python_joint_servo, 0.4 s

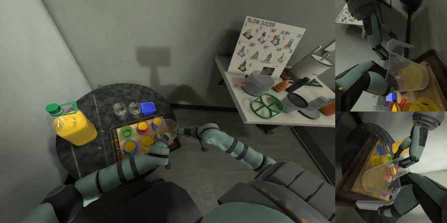R joints -10 50 -4 126 55 -50 -24, 385 -313 577, 29 -22 -93, 57 82 -2, 45, tips 13 11 105, 18 67 106, 4 69 106. L joints 57 0 -74 88 19 -79 52, 400 -195 580, 34 7 -94, -46 88 -10, 0, tips 13 -36 104, 17 -45 105, 4 -46 104. Torso joints 94. Base. Head -29 39. Camera 244 -43 1171, 42 -37 -83, -45 -88 16
right.servo_j([-0.168, 0.865, -0.073, 2.203, 0.964, -0.876, -0.418])
right.gripper.move(0.045)
right.move_thumb(0.013, 0.011, 0.105)
right.move_index(0.018, 0.067, 0.106)
right.move_middle(0.004, 0.069, 0.106)
left.servo_j([1.003, 0.007, -1.298, 1.535, 0.324, -1.376, 0.915])
left.gripper.move(0.000)
left.move_thumb(0.013, -0.036, 0.104)
left.move_index(0.017, -0.045, 0.105)
left.move_middle(0.004, -0.046, 0.104)
torso.move(0.094)
base.move(0.000, 0.000, 0.000)
head.move(-0.498, 0.680)

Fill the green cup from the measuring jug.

right.servo_j([-0.159, 0.844, -0.100, 2.160, 0.939, -0.836, -0.456])
right.gripper.move(0.030)
right.move_thumb(0.015, 0.046, 0.095)
right.move_index(0.017, 0.043, 0.100)
right.move_middle(0.004, 0.054, 0.102)
left.servo_j([0.995, 0.004, -1.316, 1.491, 0.289, -1.325, 0.919])
left.move_thumb(0.017, -0.063, 0.089)
left.move_index(0.016, -0.027, 0.096)
left.move_middle(0.004, -0.037, 0.100)
head.move(-0.495, 0.681)
